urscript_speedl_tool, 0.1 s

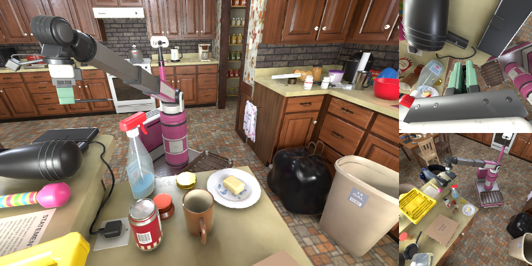R -410 172 539, -11 99 -9, -61 1 79, 8. Camera 361, -1 48 88, 100 2 0

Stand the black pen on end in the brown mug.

speedl(in_tool([-0.120, -0.149, -0.123, -0.10, 0.29, 0.00]), a=5)
rq_move(255)
